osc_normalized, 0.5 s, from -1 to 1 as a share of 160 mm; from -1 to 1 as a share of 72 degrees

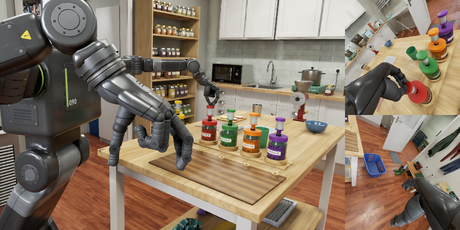R 412 -367 315, 0 0 -100, 97 26 0, 91, tips 15 -6 124, 24 100 125, 6 100 125, -10 41 66, -21 39 60. L 388 709 227, 1 0 -100, -87 -49 -1, 2, tips 15 -41 122, 23 -58 124, 6 -56 123, -10 -40 64, -21 -39 58. Base. Camera 551 -765 480, -24 95 -21, 97 25 3

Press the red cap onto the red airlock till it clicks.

[0.006, 0.011, 0.001, -0.002, 0.001, 0.000, -0.90, 0.000, 0.000, 0.000, 0.000, 0.000, 0.000, 0.000, 0.000, 0.000, 0.000, 0.000, 0.000, 0.000, 0.000, 0.000, 0.005, 0.009, -0.008, -0.004, 0.006, 0.000, 1.00, 0.000, 0.000, 0.000, 0.000, 0.000, 0.000, 0.000, 0.000, 0.000, 0.001, 0.001, -0.028, -0.001, 0.000, -0.018, 0.000, 0.000, 0.000]
